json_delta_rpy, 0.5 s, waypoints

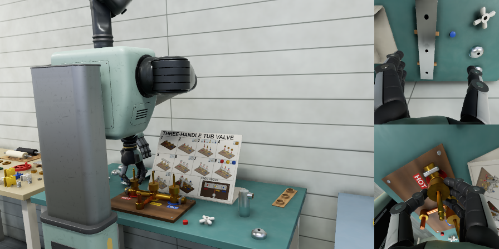R 309 114 81, 3 -2 -100, 92 -38 4, 37, tips 0 -25 144, 23 23 146, 0 30 147, -23 15 144. L 537 269 135, 1 0 -100, 8 100 0, 126, tips 0 76 145, 23 -73 146, 0 -74 147, -23 -75 147. Base. Camera -732 -697 545, 88 45 -17, 45 -89 -4

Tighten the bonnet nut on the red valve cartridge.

{"right": {"position": {"x": 4.4, "y": 4.5, "z": 0.0}, "rotation": {"roll": 0.0, "pitch": -0.4, "yaw": -63.7}, "grip": 0.17, "thumb": {"thumb_x": 0.0, "thumb_y": 13.1, "thumb_z": -3.7}, "index": {"index_x": 0.0, "index_y": -6.6, "index_z": -1.9}, "middle": {"middle_x": 0.0, "middle_y": -16.1, "middle_z": -3.8}, "ring": {"ring_x": 0.0, "ring_y": 2.7, "ring_z": 0.5}}, "left": {"position": {"x": 0.3, "y": -0.1, "z": -0.4}, "thumb": {"thumb_x": 0.0, "thumb_y": -0.6, "thumb_z": 0.7}, "index": {"index_x": 0.0, "index_y": -0.1, "index_z": -0.1}, "middle": {"middle_x": 0.0, "middle_y": 0.1, "middle_z": 0.6}, "ring": {"ring_x": 0.0, "ring_y": 0.3, "ring_z": 0.2}}, "base": {"forward": -0.3, "left": 0.0, "turn_left": 0.0}}
